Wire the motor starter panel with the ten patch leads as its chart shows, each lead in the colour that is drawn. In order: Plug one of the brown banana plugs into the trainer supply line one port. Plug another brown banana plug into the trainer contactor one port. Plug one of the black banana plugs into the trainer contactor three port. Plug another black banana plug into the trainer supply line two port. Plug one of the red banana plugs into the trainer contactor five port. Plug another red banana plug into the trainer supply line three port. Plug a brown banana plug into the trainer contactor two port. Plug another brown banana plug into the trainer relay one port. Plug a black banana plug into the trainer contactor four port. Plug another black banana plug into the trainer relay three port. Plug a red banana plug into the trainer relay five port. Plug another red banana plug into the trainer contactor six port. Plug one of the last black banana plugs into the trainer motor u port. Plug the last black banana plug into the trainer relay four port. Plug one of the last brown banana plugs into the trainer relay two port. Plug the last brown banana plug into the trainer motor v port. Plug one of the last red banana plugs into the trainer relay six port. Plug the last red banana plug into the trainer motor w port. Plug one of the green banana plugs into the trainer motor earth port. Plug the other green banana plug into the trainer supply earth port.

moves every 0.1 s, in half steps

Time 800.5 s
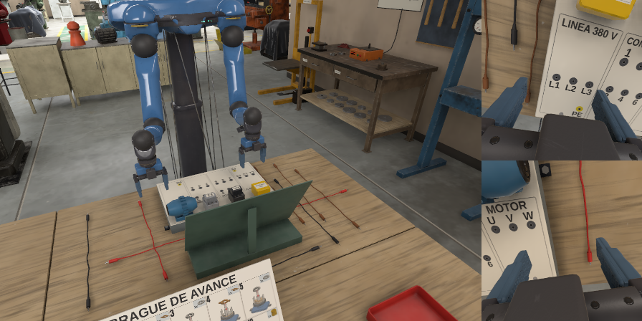C531 R412686502500600500410500456094e401650578 L513686552500600500410500456094e499651627

hold
R497500503497492503500 L498500501496504507500
R492500509490480509500 L495500504489512520500
R491500513487476512500 L493498506484516523500
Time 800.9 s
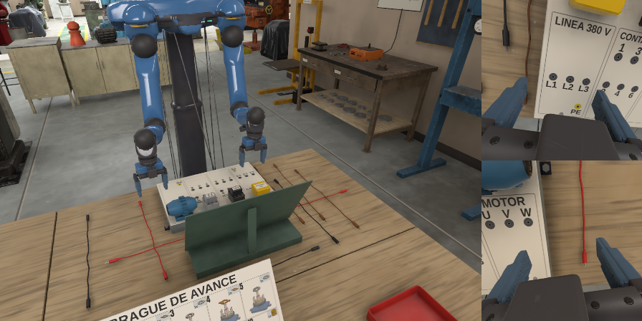C531 R411687503496600495415494447094e401651581 L513687552490599495408489462094e500651629

R494498514487476512500 L492498507484514523500
R496498509490482509500 L493498504490510517500
R497500503
hold
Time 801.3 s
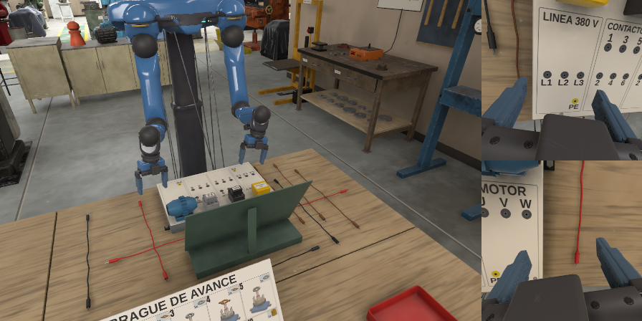C531 R411686505491599489422486440094e401653586 L512686553480597490408478468094e501652632

L499500498500500500500
hold
B503501499
B509505495
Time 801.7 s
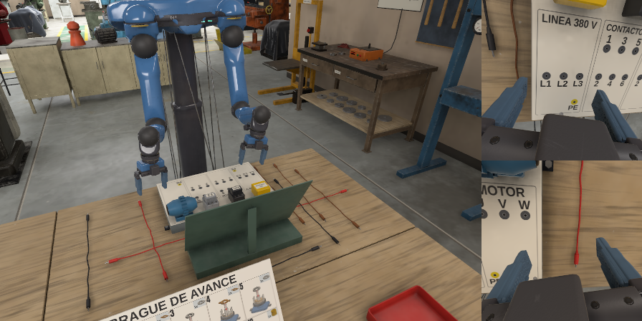C531 R410686505492599489421486440094e401653586 L512686552480597490408478469094e502652631

B517510491
B523514488
B526515487
B525514488
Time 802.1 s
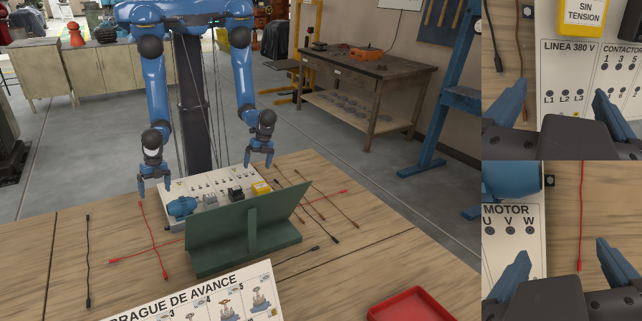C531 R415687499491599489419486443094e408653581 L518686542480597491407478472094e510652623

B520511490
B512506493
hold
hold
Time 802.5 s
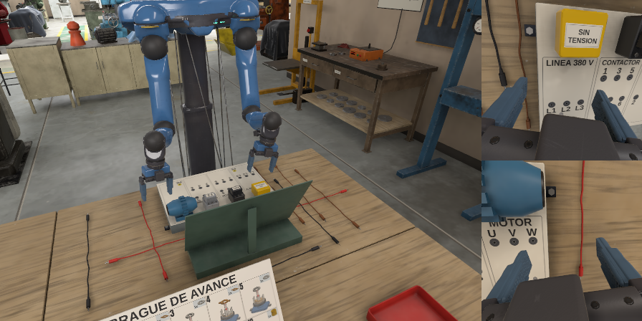C531 R417687496491599490418486444094e412653578 L520686538479597491406478473094e515652618

hold
hold
hold
hold
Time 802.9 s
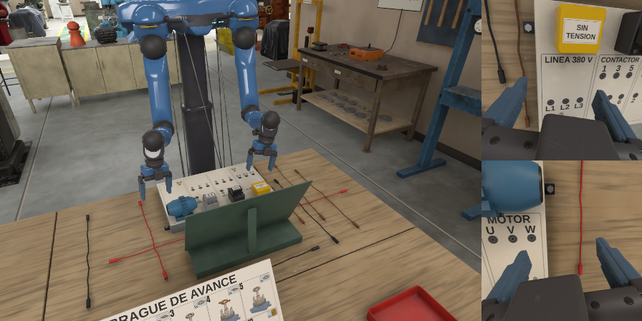C531 R416687496491599489418486444094e412653578 L520686538480597491406478473094e514652618

hold
hold
hold
R529490521496494493500 L507496494497484505460
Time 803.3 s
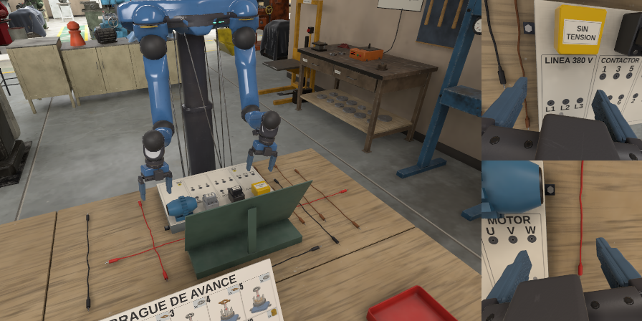C531 R417686497492599489418487444094e412653578 L520686538479597490407477472094e514652618

R566482539492486488500 L518496484495464512460
R592474550491480482500 L527494478494452516460
R605468555488476479500 L532494474495446518500
R614466556487474477500 L531496472493442519460
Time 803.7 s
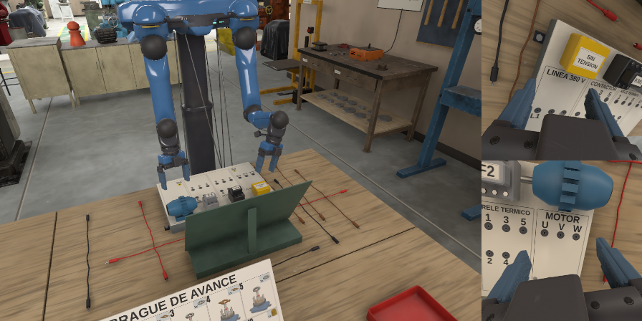C531 R438680508508598480427492432094e413656588 L526685533473594477428465441064e517652618

R616466554486472475500 L529496471493442519465
R615464552486472473500 L531498470493442521500
R615464552488472472500 L532500468493442521500
R618462553488472472500 L535504469494442523500
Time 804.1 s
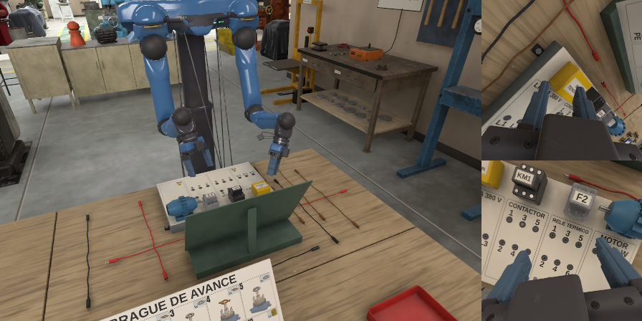C531 R464672520531591474442497419094e413657596 L533685526473588461467453418036e519653620

R618460553488472472500 L537506469494442523500
R609462554490474474500 L537508470494442523500
R597466549493476477500 L535510471494442523500
R579470542494480481500 L536512473494442523500
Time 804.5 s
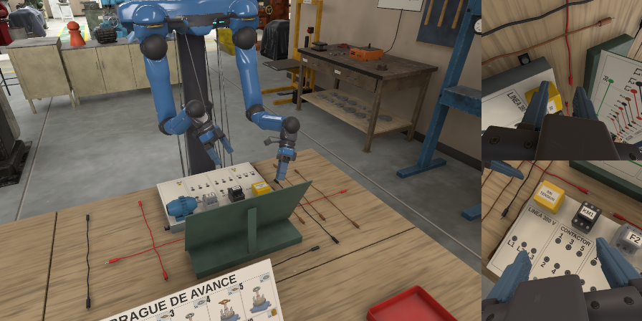C531 R487664531551583476458500409094e413657598 L542687519478581446515448416036e520653621

R559476533493486483500 L538514472492442523500
R534486517497492488500 L540516474492442523500
L541516476492442523500
R500500500 L541516478493444525500
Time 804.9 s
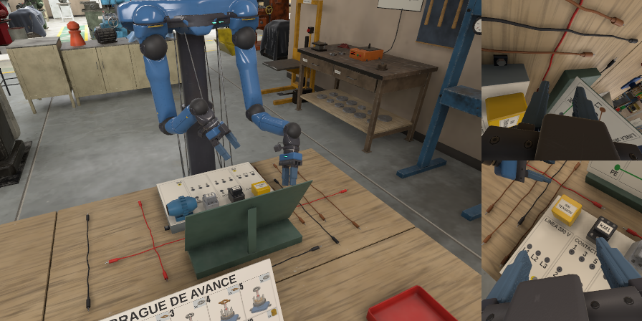C531 R493662534557579477462500407094e414657599 L551691513491575435559451435036e520653622

R500500500500500500500 L542516480491444526500
R500500500 L544514481491444526500
L543512483491444526500
L546510485489444528500
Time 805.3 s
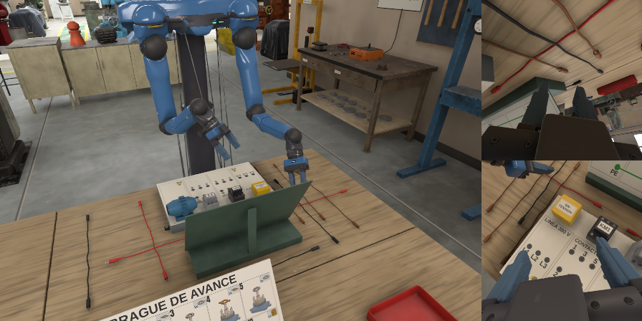C531 R493662534557579477462500407094e414657599 L561694509505570429588464471036e521653622

L544510485487446529500
L544508485486446529500
L544506485484448530500
L541506484483454528500
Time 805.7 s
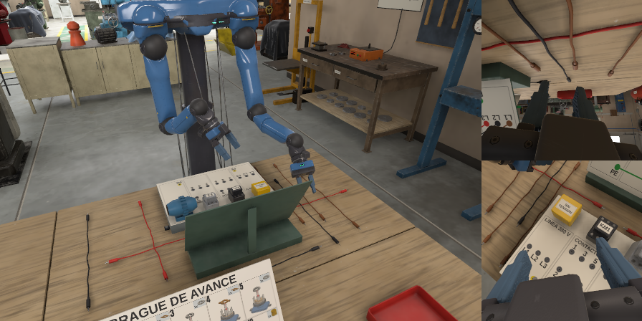C531 R493662534557579477462500407094e414657599 L570696505519564426598485512036e522652619

L537510485486458525500
L531516485489468520500
L520518484491480513500
L510512493495490506500
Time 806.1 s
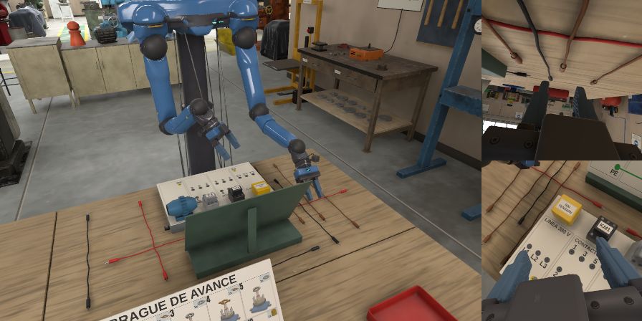C531 R493662534557579477462500407094e414657599 L576700501526562426594500533036e524650615

hold
L498500501500498500500
L498498501
hold
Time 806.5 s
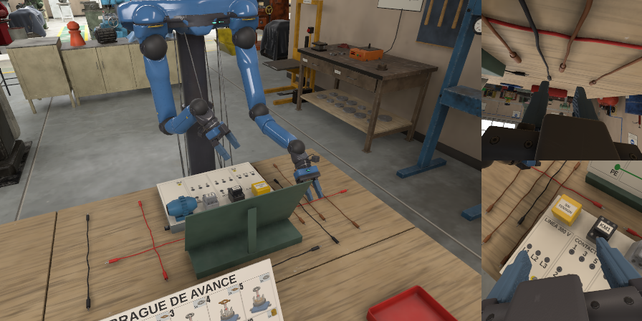C531 R493662534557579477462500407094e414657599 L576699502527562426594500534036e524650615

L502500499
L504508491
L507514481
L510524470
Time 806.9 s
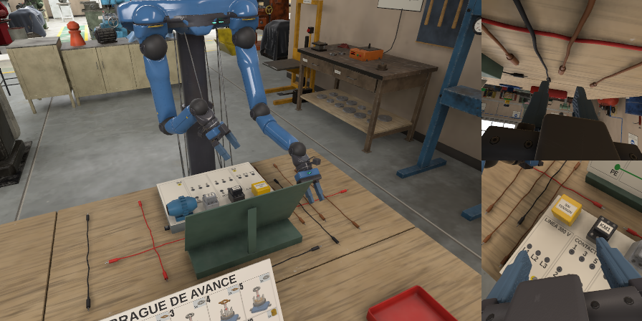C531 R493662534557579477462500407094e414657599 L578702499527562426594500534036e525649612

L515530458
L514530456500502500500
L512526463
L509518474
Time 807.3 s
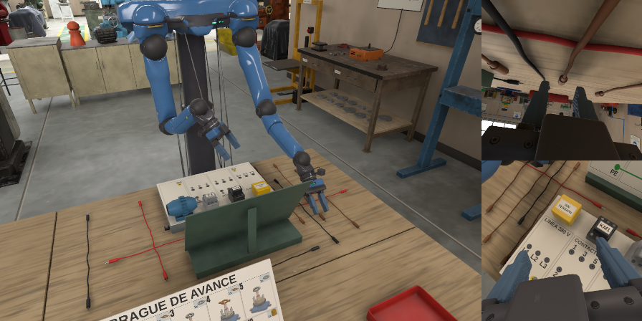C531 R493662534557579477462500407094e414657599 L581709490526562426594500533036e532640600

L506510484
L502506493
L500506500
L499506502
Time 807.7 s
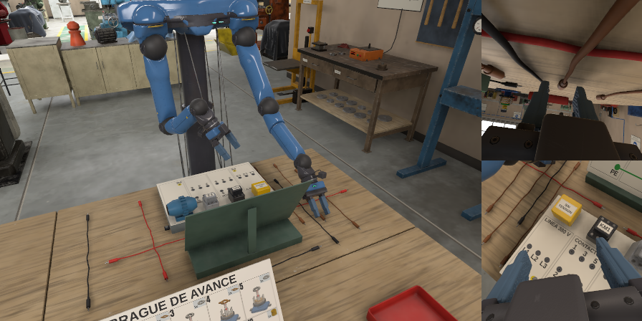C531 R493662534557579477462500407094e414657599 L581710488526561426594500533036e534636595

L500504500
L500502500
hold
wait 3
L500500500500500500464
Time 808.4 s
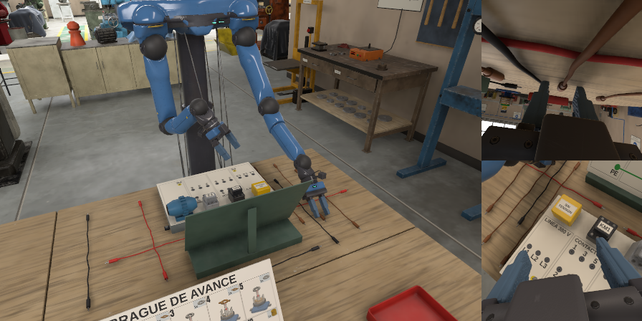C531 R493662534557579477462500407094e414657599 L581711488526562426594500533036e534635594

hold
hold
L500498500
hold
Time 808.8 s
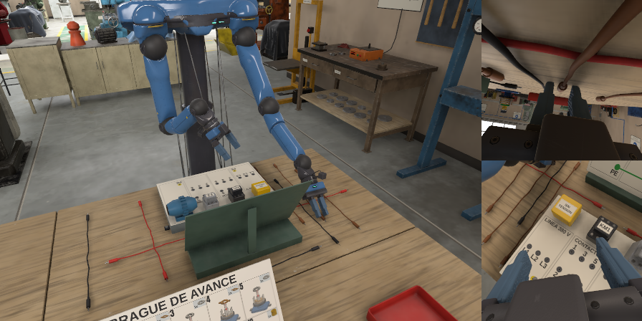C531 R493662534557579477462500407094e414657599 L581711488526562426594500533016e534635594

hold
hold
hold
L500498500
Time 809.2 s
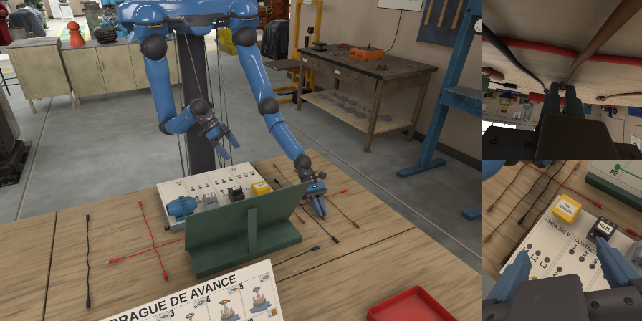C531 R493662534557579477462500407094e414657599 L581711488526562426594500533011e534635594

L498488501
L496474501
L492458502499502498500
L489444497498508494500
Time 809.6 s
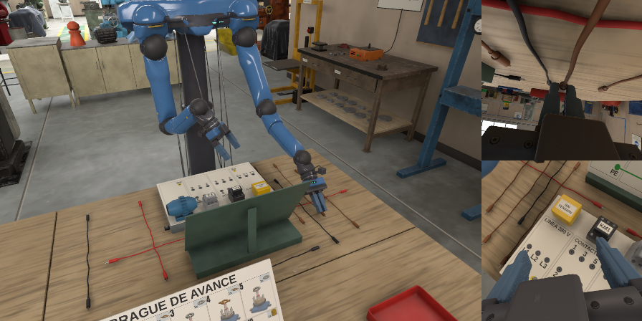C531 R493662534557579477462500407094e414657599 L580704488526561425595499532011e532639599

L478432469494522481500
L468422441491534469500
L470408434491536469500
L476396438492534473500
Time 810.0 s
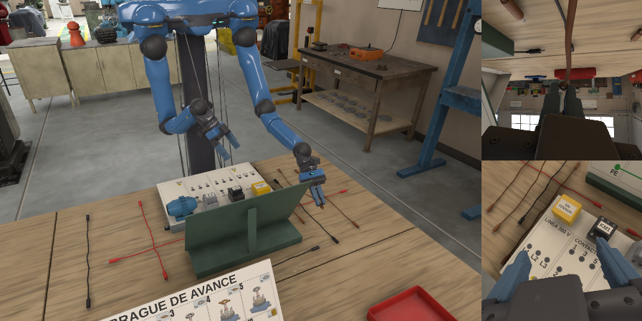C531 R493662534557579477462500407094e414657599 L574685476519552417598480509011e530639597

L480390452493532477500
L481384464492530479500
L480382475493528481500
L478380481494528481500
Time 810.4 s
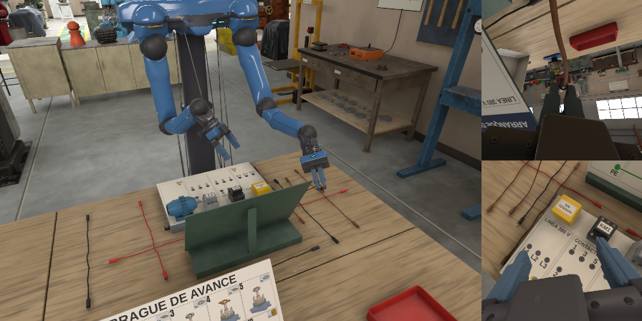C531 R493662534557579477462500407094e414657599 L569659469507545411593464489011e532636594

L474382491496528478500
L473382500496528478500
L469382509494528479500
L466384518494528479500
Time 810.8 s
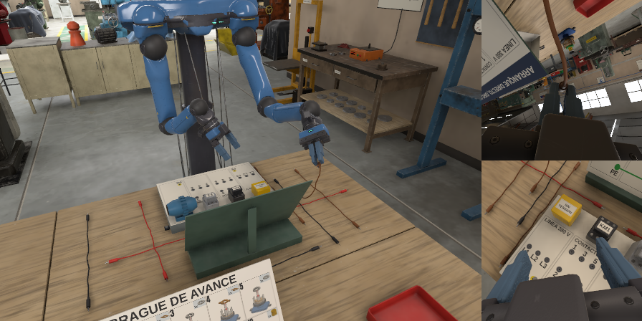C531 R493662534557579477462500407094e414657599 L563633469495542409581448472011e533634592

L462388528496528478500
L458390535496528478500
L453394541493528477500
L449400546493528477500
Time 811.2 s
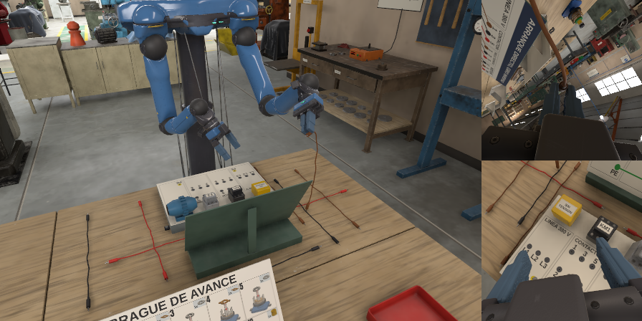C531 R493662534557579477462500407094e414657599 L553609478483540410562433459011e535632590

L445406553493528477500
L440412559494528479500
L435418565494528479500
L433424569494528479500
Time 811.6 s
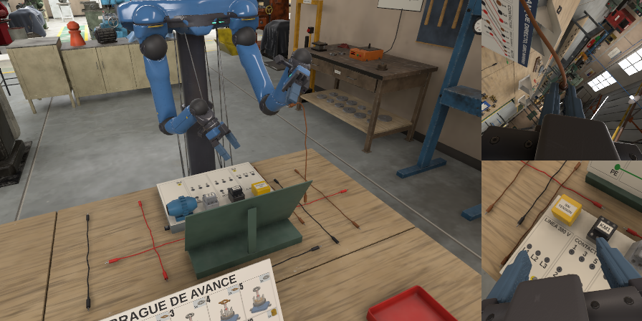C531 R493662534557579477462500407094e414657599 L540589492471539412540422452011e536630588

L427432571494530479500
L421438573494530481500
L415446574493530483500
L412452576492530486500
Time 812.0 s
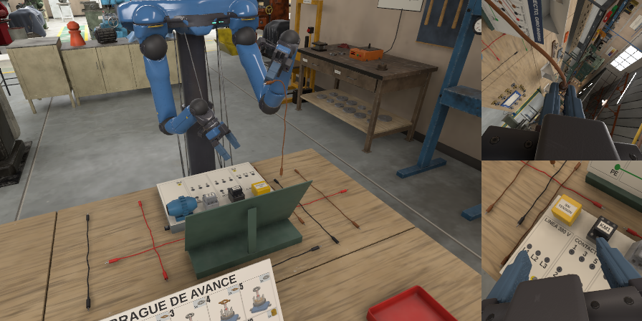C531 R493662534557579477462500407094e414657599 L522576508458539418517414451011e535627585

L410458572493532490500
L409462566494532495500
L417470557498528501500
L426476546499526502500
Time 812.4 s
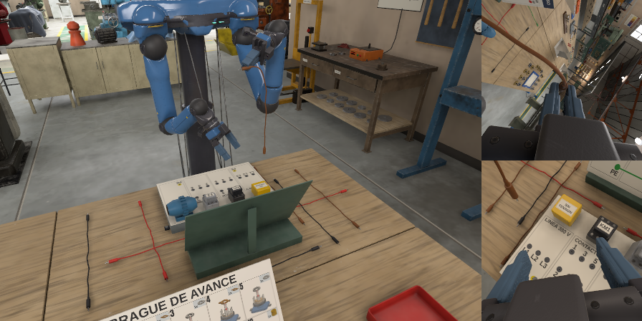C531 R493662534557579477462500407094e414657599 L504569523443538427503412452011e532625582

L441482534499522504500
L455486525500516506500
L475492514502508506500
hold
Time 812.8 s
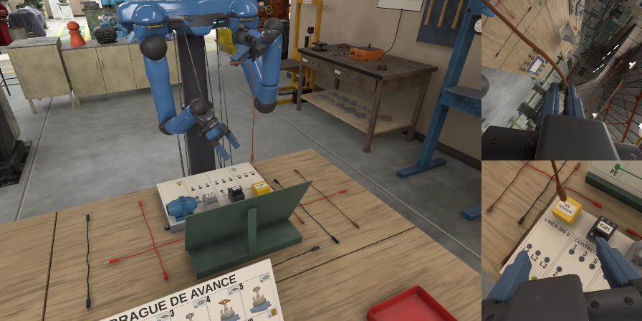C531 R493662534557579477462500407094e414657599 L495566527435536433501412452011e529624580

hold
hold
hold
hold
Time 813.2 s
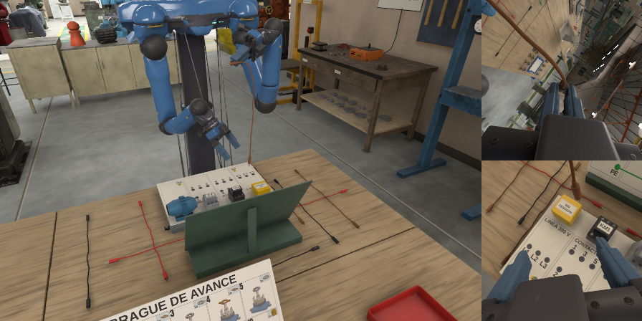C531 R493662534557579477462500407094e414657599 L496567527435536433501412452011e529624580

hold
hold
hold
hold
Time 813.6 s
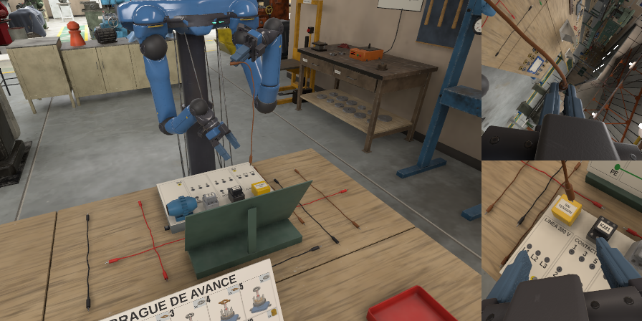C531 R493662534557579477462500407094e414657599 L496567527435536433501412452011e529624580

hold
hold
hold
hold
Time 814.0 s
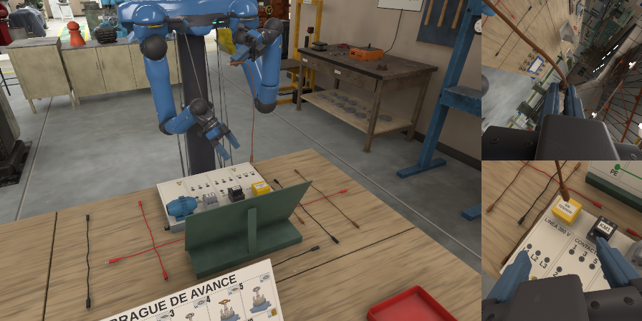C531 R493662534557579477462500407094e414657599 L496567527435536433501412452011e529624580

hold
hold
hold
hold
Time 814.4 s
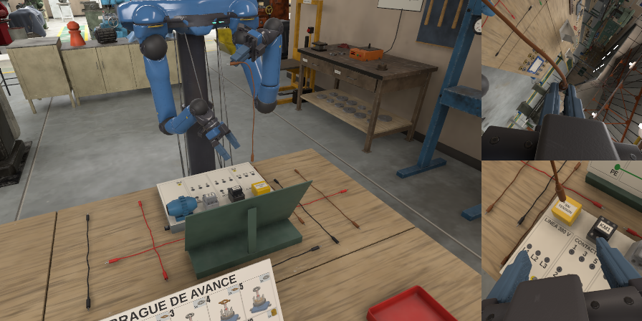C531 R493662534557579477462500407094e414657599 L496567527435536433501412452011e529624580

hold
hold
hold
hold
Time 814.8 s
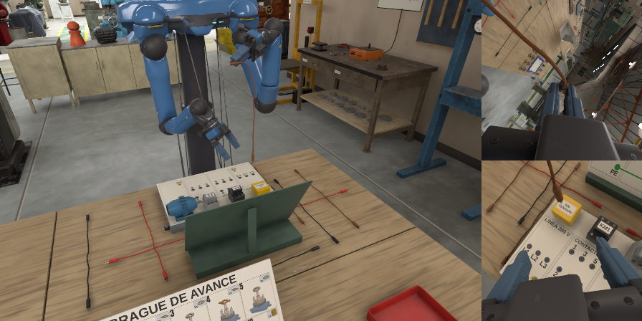C531 R493662534557579477462500407094e414657599 L496567527435536433501412452011e529624580

hold
hold
hold
hold
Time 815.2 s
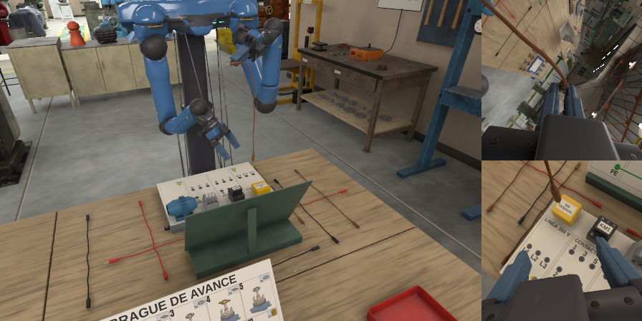C531 R493662534557579477462500407094e414657599 L496567527435536433501412452011e529624580

hold
hold
hold
hold
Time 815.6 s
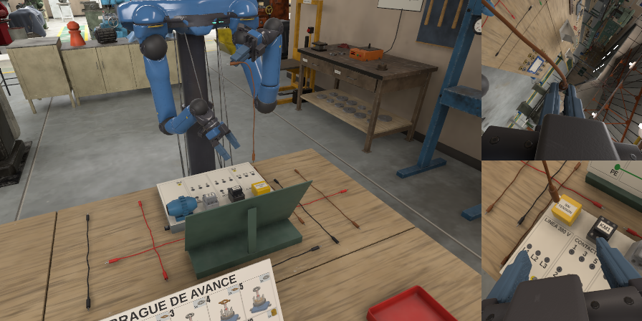C531 R493662534557579477462500407094e414657599 L496567527435536433501412452011e529624580

hold
hold
hold
hold
hold
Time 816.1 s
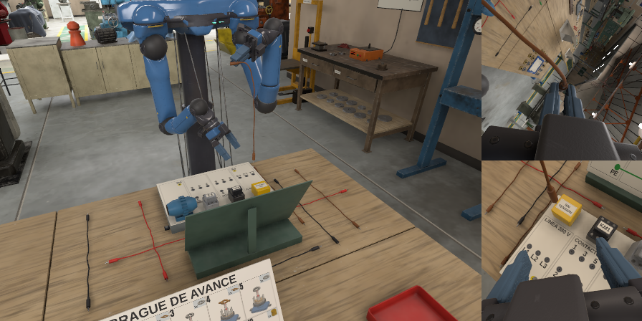C531 R493662534557579477462500407094e414657599 L496567527435536433501412452011e529624580

hold
hold
hold
R512500497498500501460
R526500490496500499460
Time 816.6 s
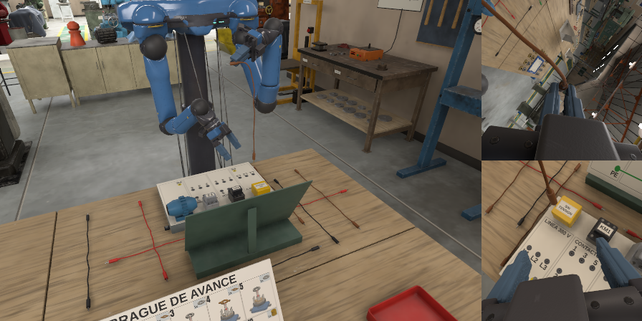C531 R494662534557578476462499407094e414657598 L495567527435536433501412452011e529624580

R545500483496500499460
R558500477494500500460
R562500476494500500473
R558500479496498499500
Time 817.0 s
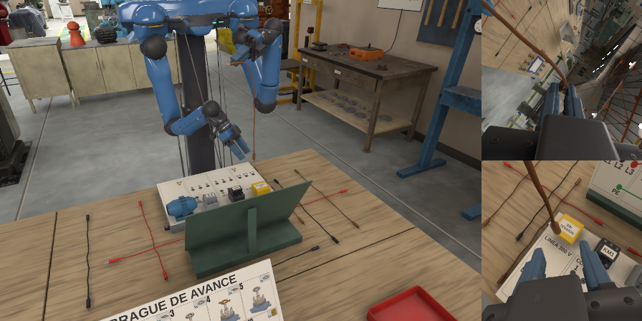C531 R507662529558577473462496407050e421656593 L496567527435536433501412452011e529624580

R549500482
R539498484
R530498487
R519498493
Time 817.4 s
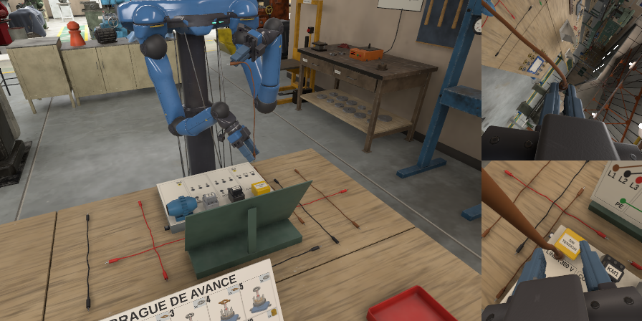C531 R515662525558577473463495407050e427654588 L496567527435536433501412452011e529624580

R508498498
R502500499
hold
hold
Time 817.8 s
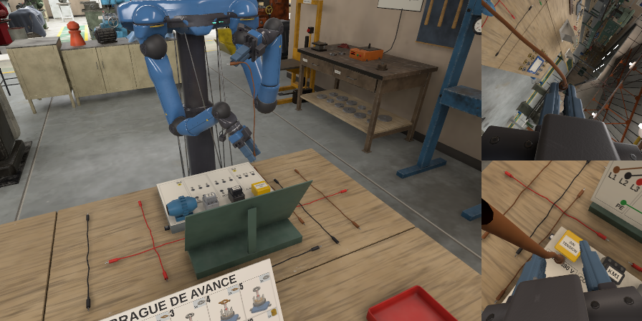C531 R516662525558577473463495407050e428654588 L496567527435536433501412452011e529624580

R495496504497502497460
R492496507496502495460
R493498506499500496460
hold
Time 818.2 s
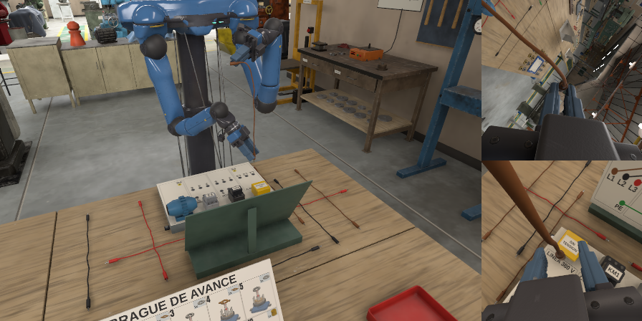C531 R515662526560575471462495408039e426654589 L495567527435536433501412452011e529624580

R500500500500500500460
R500500500500500500469
hold
L502504499499500496500
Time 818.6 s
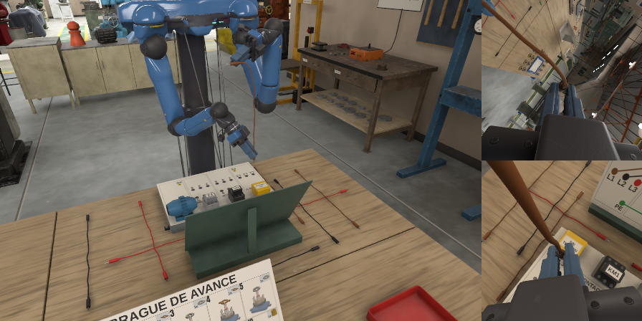C531 R515662526560575471462495408011e426654589 L496567527435536433501412452011e529624580

L508534493494500485500
L517570487490498474500
L523596487487500462500
R498500501501500502500 L528610490489502453500
